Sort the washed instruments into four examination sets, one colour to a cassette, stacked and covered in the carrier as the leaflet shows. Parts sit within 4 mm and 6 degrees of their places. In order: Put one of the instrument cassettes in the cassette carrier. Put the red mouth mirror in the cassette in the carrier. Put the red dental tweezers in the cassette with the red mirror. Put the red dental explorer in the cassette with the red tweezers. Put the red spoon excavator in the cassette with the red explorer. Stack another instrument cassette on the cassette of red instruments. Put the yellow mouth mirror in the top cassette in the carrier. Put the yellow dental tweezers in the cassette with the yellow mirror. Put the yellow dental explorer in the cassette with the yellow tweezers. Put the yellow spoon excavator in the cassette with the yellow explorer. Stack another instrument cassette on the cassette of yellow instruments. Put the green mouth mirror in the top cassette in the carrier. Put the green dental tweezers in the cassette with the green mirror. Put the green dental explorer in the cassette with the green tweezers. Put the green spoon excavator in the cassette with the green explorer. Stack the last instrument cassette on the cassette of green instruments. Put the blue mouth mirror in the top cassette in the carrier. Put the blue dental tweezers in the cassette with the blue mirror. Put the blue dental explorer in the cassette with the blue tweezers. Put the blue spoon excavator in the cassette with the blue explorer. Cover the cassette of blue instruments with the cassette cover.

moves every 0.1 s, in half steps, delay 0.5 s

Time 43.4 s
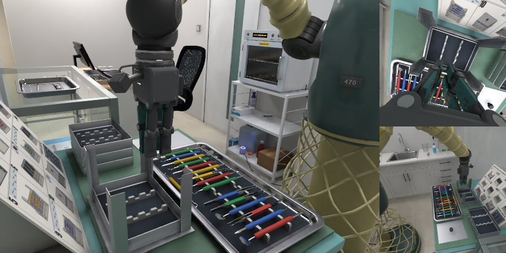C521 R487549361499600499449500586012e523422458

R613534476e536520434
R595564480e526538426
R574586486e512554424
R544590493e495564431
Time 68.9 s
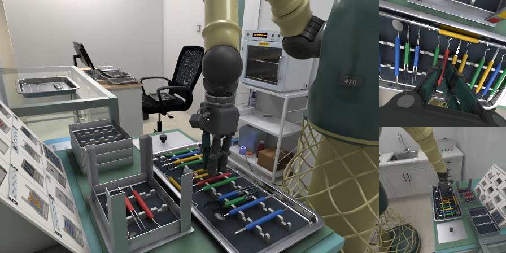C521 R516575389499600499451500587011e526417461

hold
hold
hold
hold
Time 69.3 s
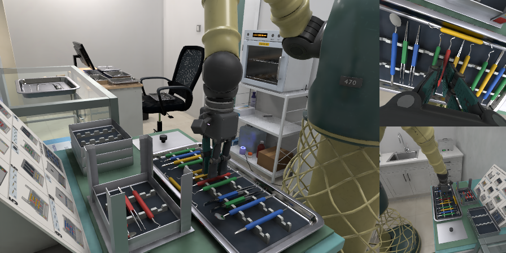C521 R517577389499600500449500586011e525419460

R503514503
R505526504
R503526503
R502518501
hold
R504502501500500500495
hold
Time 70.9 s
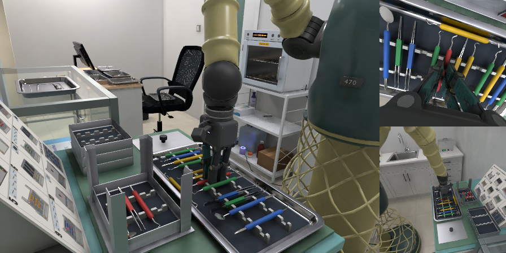C521 R517581389499600500449500586009e525421456

R486406491500564500500e529468514
R476418484500564500500e525480500
R464436476500566500500e519494481
R452450468500566500500e511508466
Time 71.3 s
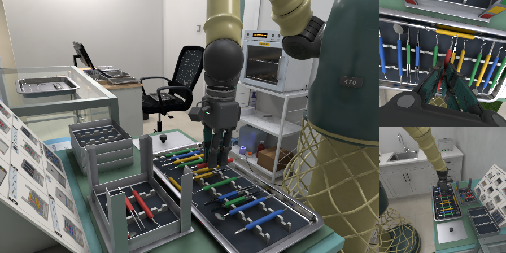C521 R517568389499600500465500594009e529414462

R439462461501566498500e501522452
R431474454500564500500e492534439
R422488449500564500500e484546426
R417502444500562500500e476560417
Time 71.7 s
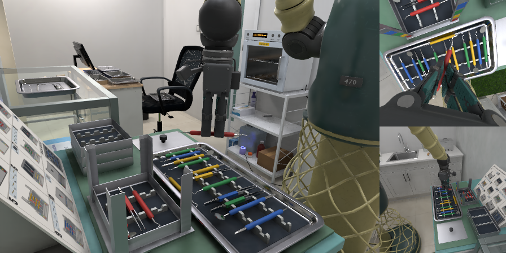C521 R513549387499600499512501599009e539403468

R424528450500556500500e469572414
R437554461499548502500e464580417
R463588478499528502500e459586426
R486616491e454590435
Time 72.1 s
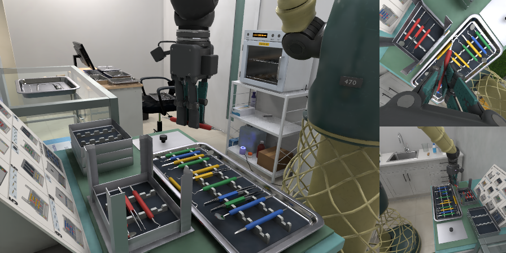C521 R499541377500600500559500581009e543403463

R500620500e455588443
R503604503e461580452
R503572505e469564465
R503542503e477550474
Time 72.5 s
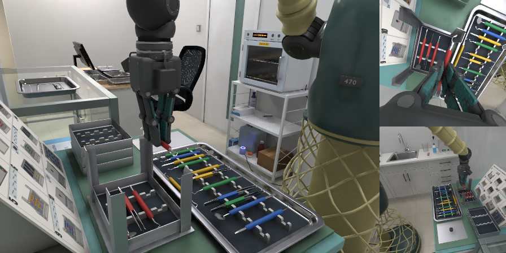C521 R483549367501600500585500552009e540412448

R503522503e483538482
R503512503e486532485
Re487528487
hold
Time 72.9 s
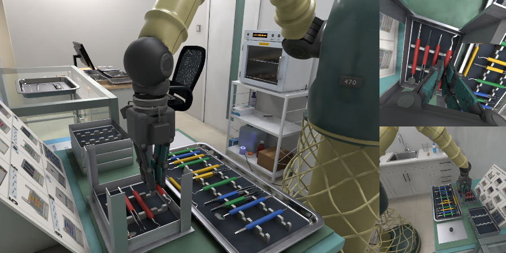C521 R482572366501600500586499551009e534426439

hold
hold
hold
hold
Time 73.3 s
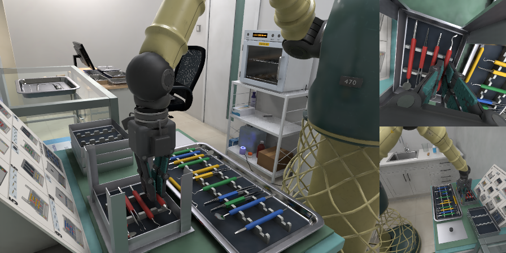C521 R482576366500600500586500551009e532429436

hold
R503512499
R503524499499500502500
R503526499
R502518501
R501508503
R501502503500500500503
hold
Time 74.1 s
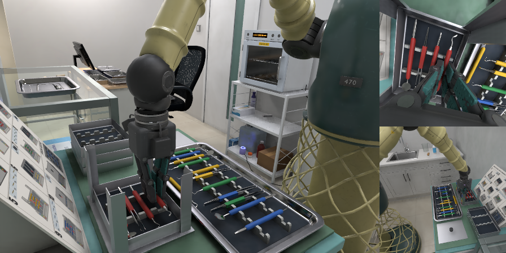C521 R482578366500600500586500551009e532430436

R502498501
R502484501
R502468501
R502448501e494496511
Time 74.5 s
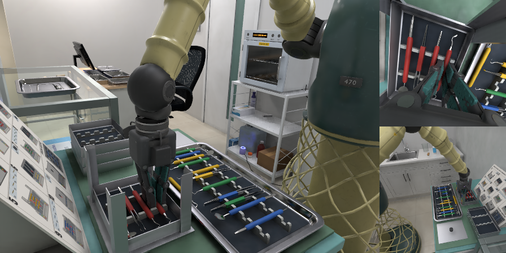C521 R482581366499600500586501551010e532432434

R503430503500500500540
R501404503500500500540
R498392508500496500540
R483408528500482500540e483480545
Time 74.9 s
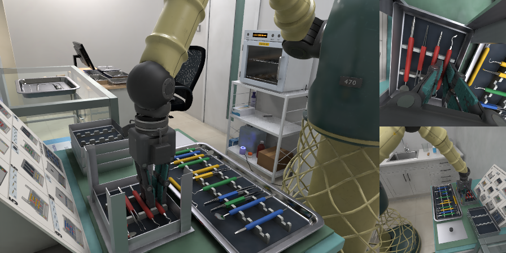C521 R482579366499600500586501551012e532432434

R461438555500464500500e453496561
R441472580501450498500e430514572
R434494592501442498500e420528579
R436502595500438500500e419536581
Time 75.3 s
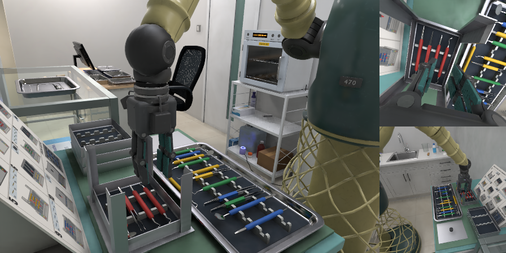C521 R482562366499600499586501552051e536423440

R436498595500438500500e425538583
R436498595502438501500e429542582
R434500594501438503500e434548582
R433502596499438502500
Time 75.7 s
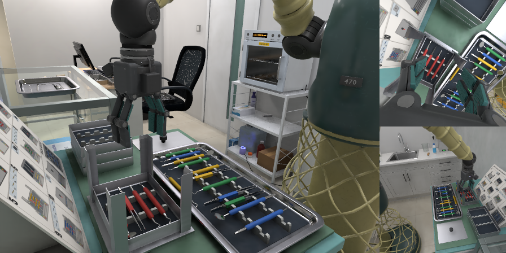C521 R472550379500600499567501575078e531415456

R436502595500438500500
R439506590502438501500
R445516579501440503500e448562557
R461534557502446501500
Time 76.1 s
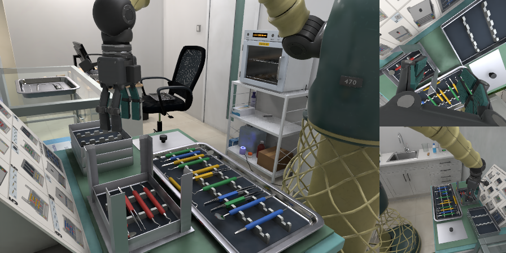C521 R458550399500600499525501597078e517418479

R478550535500454500500
R493546515499470502500
R501530504501484503500
R504514501
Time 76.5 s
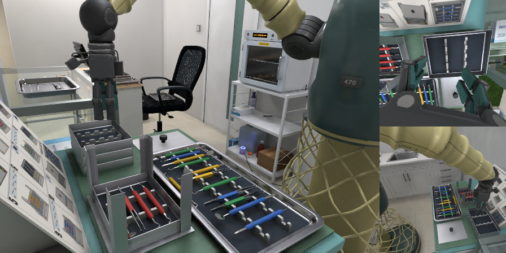C521 R444551420500600499477501597078e508425501

R504508499
hold
hold
hold
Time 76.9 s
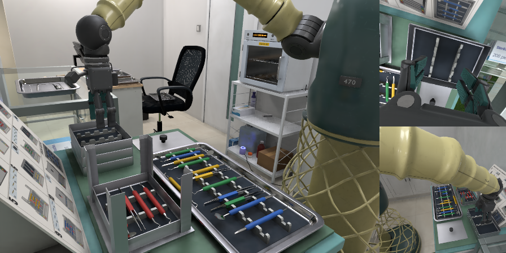C521 R439561426500600499450501587078e501434510

hold
hold
hold
hold
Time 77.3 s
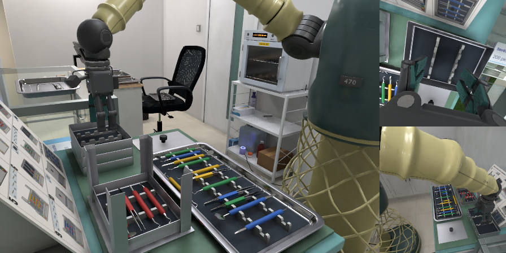C521 R439562426500600500449500586078e501435509

R501512503500498500500
R501524503
R500534500e477542474
R500534500e477542474
R501528503e480536472
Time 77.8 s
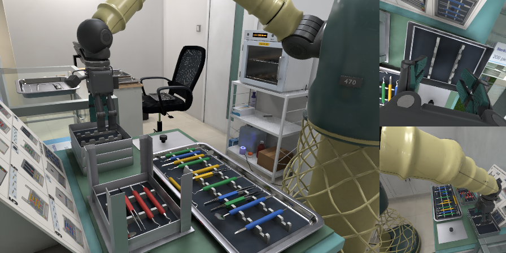C521 R439562426500600500449500586078e501435509

R501514503e486528472
R504504501e489524475
R504500501500500500480e489522475
Re488520477
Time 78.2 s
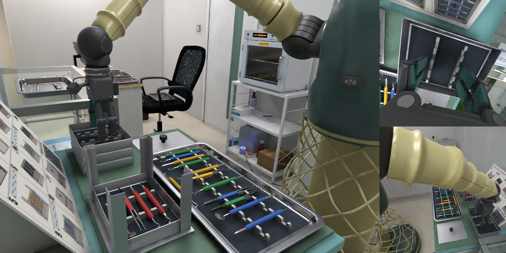C521 R439568426500600500448500585078e499438508

hold
hold
hold
R502488501500500500492
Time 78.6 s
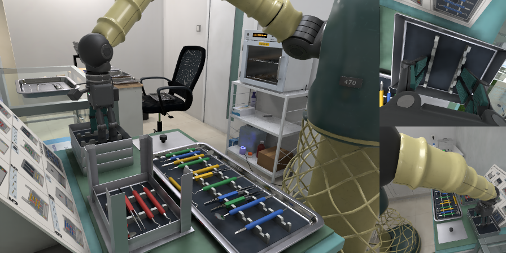C521 R439571426500600500448500585078e498440507

R504468499
R506440494
R511416485
R527408462
R541416438e513480452
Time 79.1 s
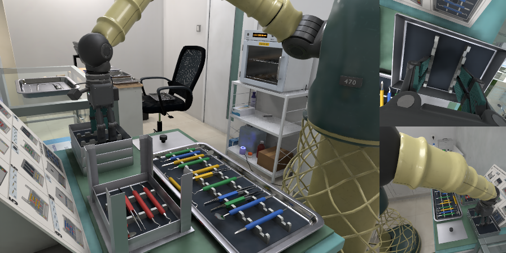C521 R439571426500600500448500585066e498440507

R552442416e510492430
R558468405e506500409
R562488398e505508399
R565496397e506514397
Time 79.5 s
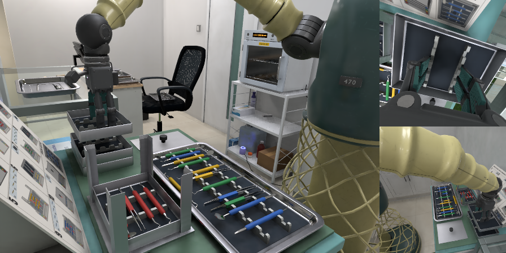C521 R440557423500600500448500586066e501434509

R565500397497500501500e507518395
R565496397e509520396
R565498397e510526396
R564500401e512530399
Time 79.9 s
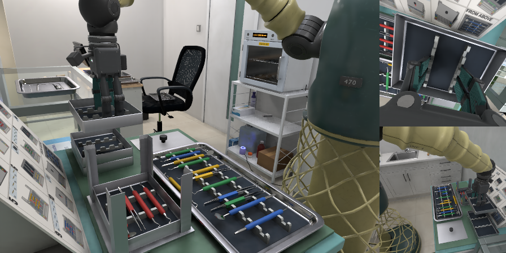C521 R451546405500600500448500586066e506427499

R555500415e511532409
R543502432e508532423
R528508459e499534443
R514514483
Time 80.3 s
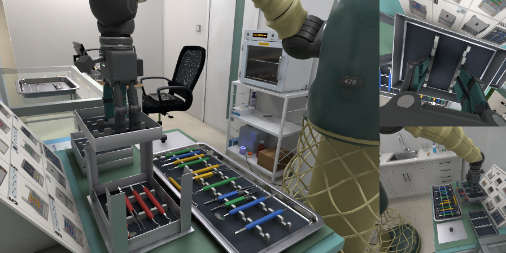C521 R465546382500600500448500586066e511425481

R505512497
R501506503
hold
hold
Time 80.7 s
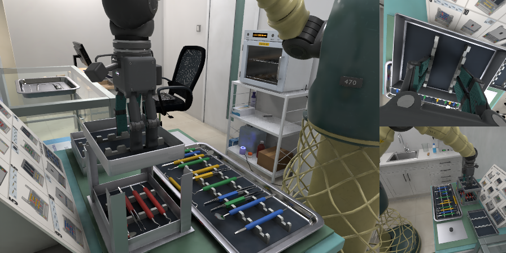C521 R475546364500600500448500586066e516427465

hold
hold
hold
hold
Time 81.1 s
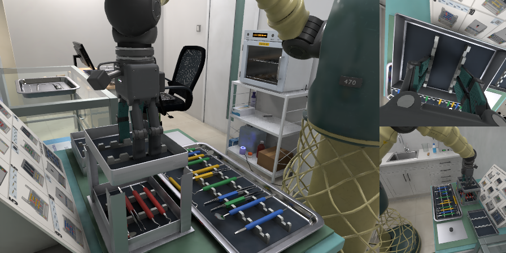C521 R476549363500600499448500586066e516428463

hold
R504508501500502500500
R504520501
R502528501
R502534501
R503548503
R503562503e476558463
R501572503e474566462
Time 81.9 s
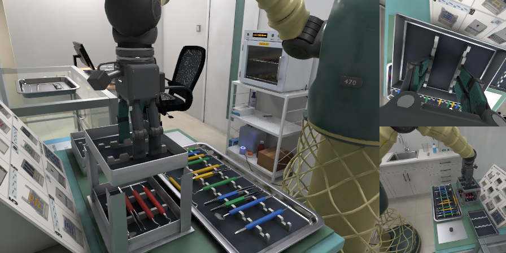C521 R476549363500600500449500586066e516428462

R501570503e479564462
R501556503e482558465
R504538501e484548472
R504524501
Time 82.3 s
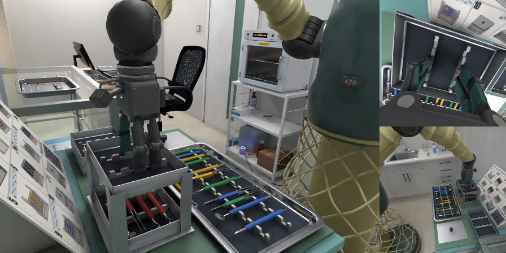C521 R476558363500600500449500586066e515432460

R502512501
R501504503
R504502501500500500510
R504502501500500500508
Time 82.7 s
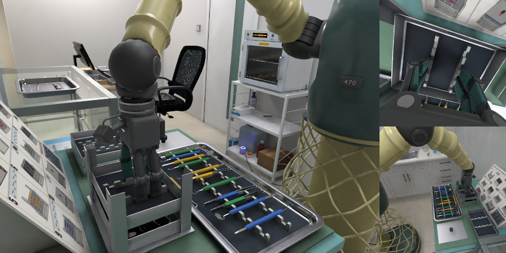C521 R476572363500600500449500586066e512439455

hold
hold
R501496503
R501482503
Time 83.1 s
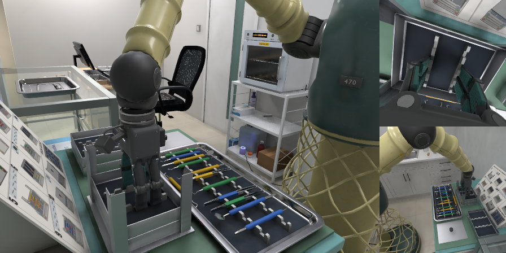C521 R476576363500600500449500586066e511441454

R502464501
R502436501
R505410504e506480514
R521398519e510464528
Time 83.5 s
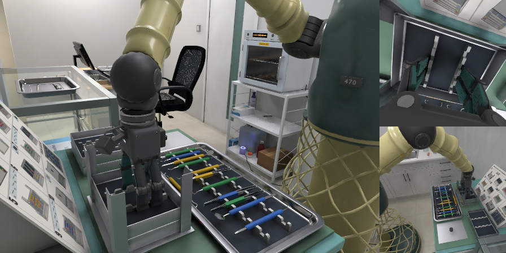C521 R476576363500600500449500586074e511442454

R540406540500500500460e517454539
R561440566500500500460e519452546
R574478591500500500460e516458549
R566498609500500500460e507466555
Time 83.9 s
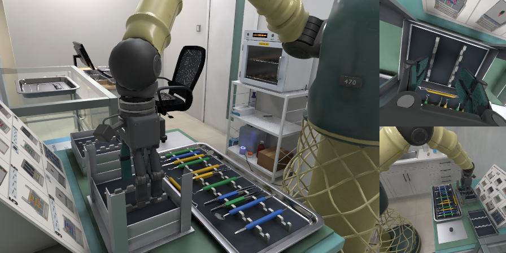C521 R476568363500600500449500586074e513437456

R550502619500500500475e503472562
R540512622e497482560
R537528619e494494551
R531556605e484510522
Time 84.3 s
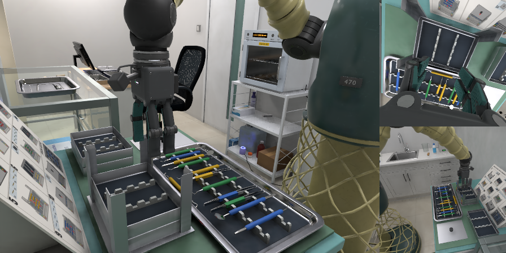C521 R484550371499600499449500586060e518422468

R525582584e475528488
R516596554e468542456
R510592528e465552440
R506566513e469546448
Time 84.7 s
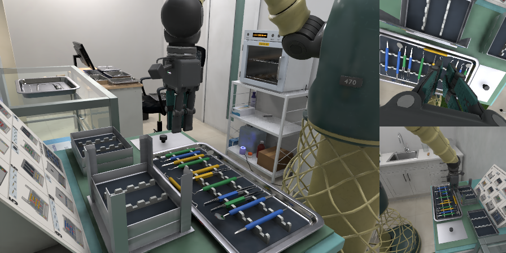C521 R496550396499600498449501586012e523411485

R504540506e474538462
R503520503e478530476
R502510501e482526484
R502504501e483522488
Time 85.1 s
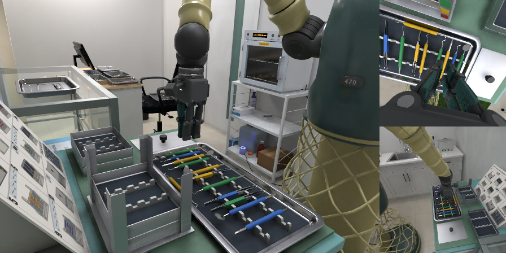C521 R501566413499600499449501586012e522412487

Re483522493
hold
hold
hold
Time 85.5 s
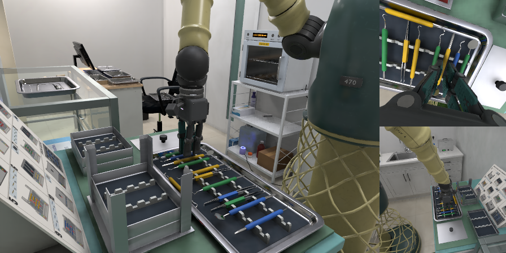C521 R501576415499600499449500586012e519416481

hold
hold
R502514501
R500526500501500503500
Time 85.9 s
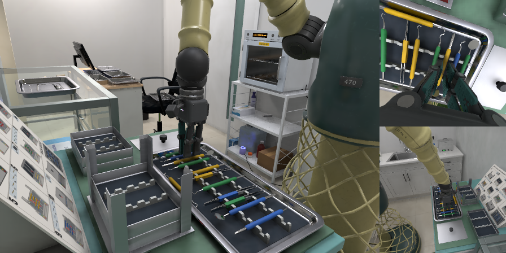C521 R501577415499600499449500586012e519416480

R500526500
R502518501
R503508503
R501504503500500500494
R502502501
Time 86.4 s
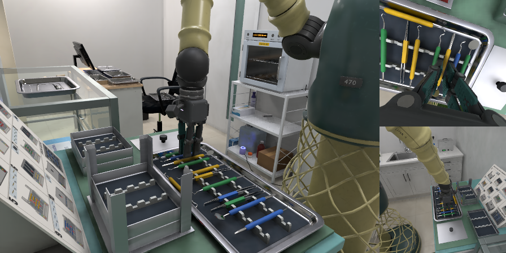C521 R501578415499600499449500586012e519417479

hold
hold
R502498501
R502484501500500500504
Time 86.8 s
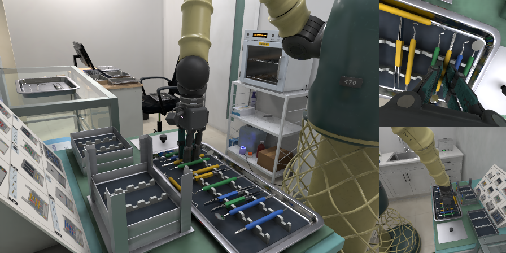C521 R501582415498600500449499586012e519418475

R502466501500502500500e486504523
R502442501500514500500e498488533
R499422497500532500500e513476532
R494408486500548500500e524470523
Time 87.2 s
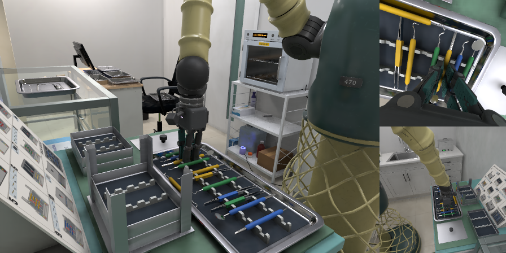C521 R501582415498600500449499586009e519418475

R484404472500560500500e530472505
R471418453500564500500e524486476
R462438435501566498500e513502447
R449462416501564498500e501522418
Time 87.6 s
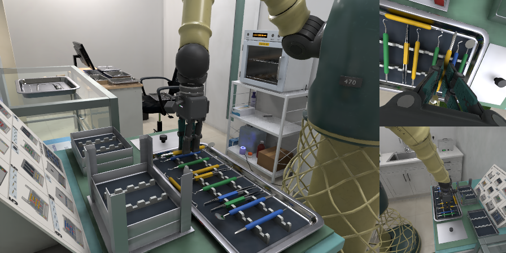C521 R501572415498600500456499590009e521414480

R441480403500564500500e493540399
R437494396499564502500e488556389
R434500391499562502500e485568384
R434504391497560501500e483578383
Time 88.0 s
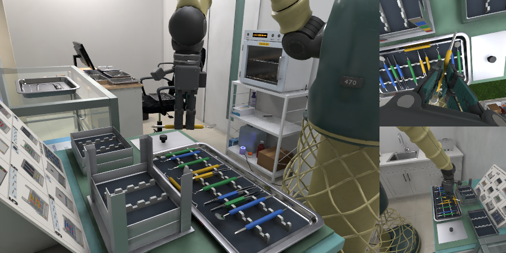C521 R496553407499600500500500600009e530405484

R435510395497560501500e484586386
R440528405499560502500e483596389
R451548419499554504500e478604398
R467572445497532503500e471604419
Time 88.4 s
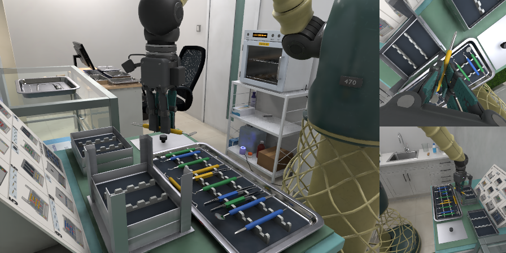C521 R483549385500600501547499588009e533408467

R480584470e467598441
R491568489e469578460
R498544499499500502500
R503522503
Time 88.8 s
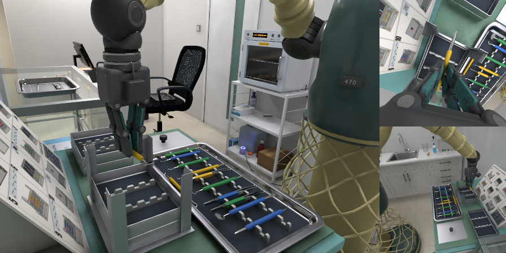C521 R469552363501600501581499559009e532422446

R503510503
hold
hold
R501502503
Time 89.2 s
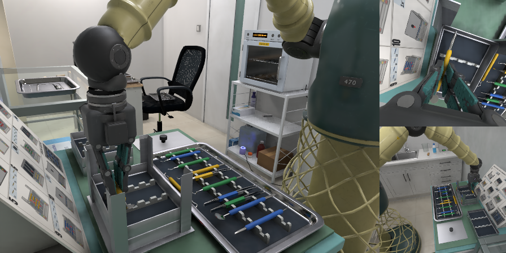C521 R465567356500600500586500551009e529435435

hold
hold
hold
hold
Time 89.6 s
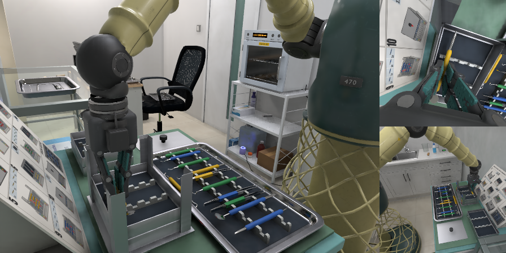C521 R465569356500600500586500551009e528437434

R502512501
R502524501
R502526501
R502516501497500501500
R501506503
R503502503500500500510
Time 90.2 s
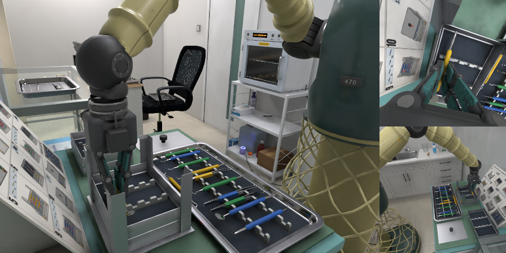C521 R465569356500600500586500551009e528437434

R502502501500500500503
R502498501
R501484503
R505468504500496500500
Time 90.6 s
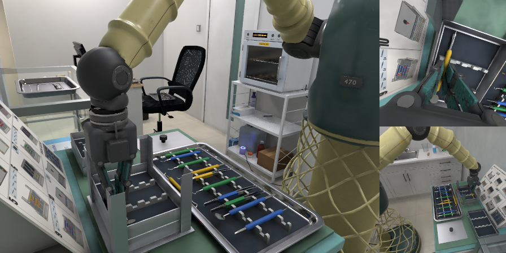C521 R465574356499600500586501551009e527440432

R520458515500486500500
R539460529500472500500
R559472546500454500500e493474535
R574490558500442500500e488474542
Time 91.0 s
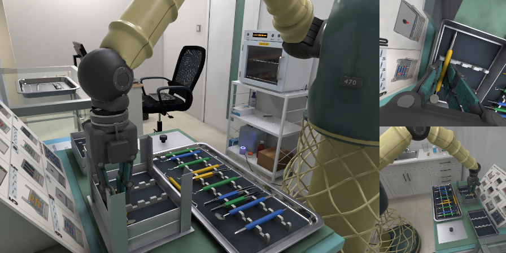C521 R465574356499600500586501551013e527440433

R578500563500436500500e486478542
R580500564502436501500e486482542
R580498564502436501500e485484541
R580498564503436499500
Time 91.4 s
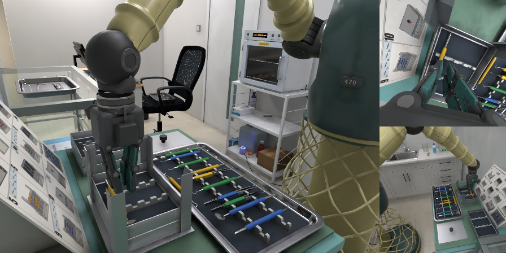C521 R469567359499600499580501560012e529432437

R581500562501436498500
R579504561501436498500
R573508559502436501500e479504531
R565518553502438501500e474514523
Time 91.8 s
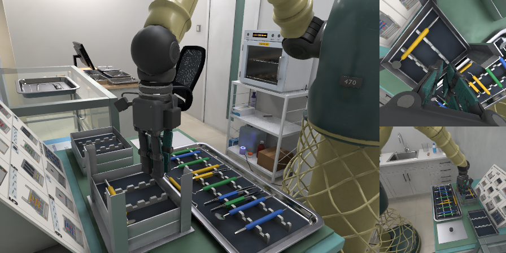C521 R485565372498600499544501590012e530421449

R547536536501444498500
R529548522501452498500
R513544511501468498500
R507530504502482501500
